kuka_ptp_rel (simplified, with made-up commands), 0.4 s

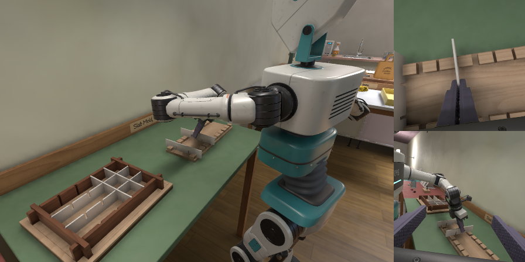R joints -19 55 44 123 -36 75 -55, 325 -237 325, 23 97 -7, 97 -23 3, 128. L joints 80 34 -90 116 -124 94 102, 476 141 51, 39 15 -91, 35 -94 0, 3. Torso joints 380. Base. Camera -266 721 538, 70 -56 -44, -61 -79 2

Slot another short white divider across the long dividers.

R: PTP_REL {A1 0.01, A2 0.03, A3 -0.02, A4 0.05, A5 -0.02, A6 -0.07, A7 0.03}
L: PTP_REL {A1 5.16, A2 1.25, A3 2.68, A4 1.49, A5 6.22, A6 2.81, A7 -1.26}
L: GRIP(0.0)
